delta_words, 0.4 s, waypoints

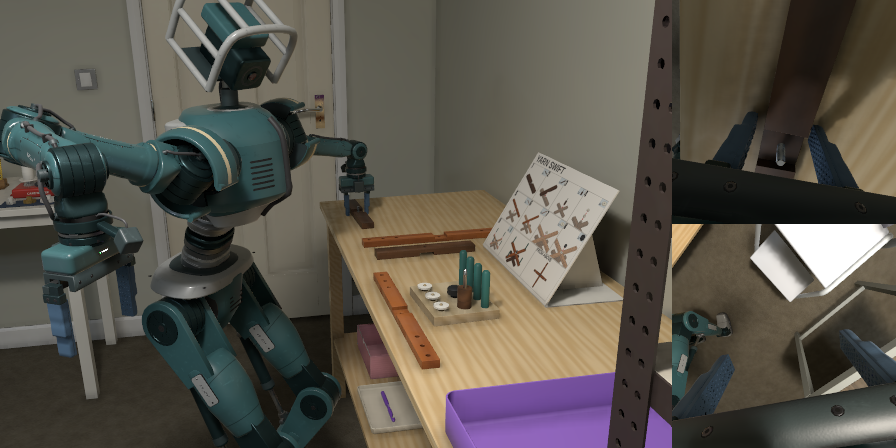R -322 384 794, 0 100 0, -36 0 -93, 110. L 50 647 2148, 0 100 0, 98 0 19, 54. Base. Camera 659, -1 31 95, 100 3 0

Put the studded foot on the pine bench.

R right 0 L right 0 tipaway 0 close 24
